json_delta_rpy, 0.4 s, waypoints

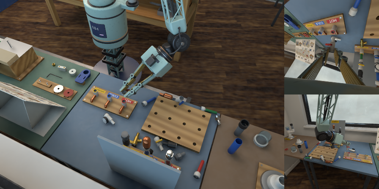R 632 502 165, 66 -49 -58, 47 86 -20, 23. Base. Camera 1169 853 977, -54 -27 -80, -42 91 -2

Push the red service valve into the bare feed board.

{"arm": {"position": {"x": -14.0, "y": -15.8, "z": -11.6}, "rotation": {"roll": -1.2, "pitch": -19.9, "yaw": -12.9}, "grip": 0.00}}
